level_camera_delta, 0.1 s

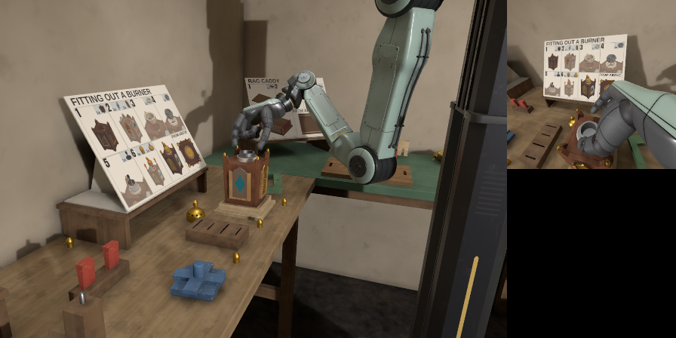R -11 247 1060, -24 77 -60, -93 -1 36, 38, tips 19 17 149, 19 96 150, 8 52 85, -13 49 76. Base. Camera 455, 1 30 96, 100 -2 0

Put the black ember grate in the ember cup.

R490489524501506500501t500499500i500501500m499501503r500499504 B500500500
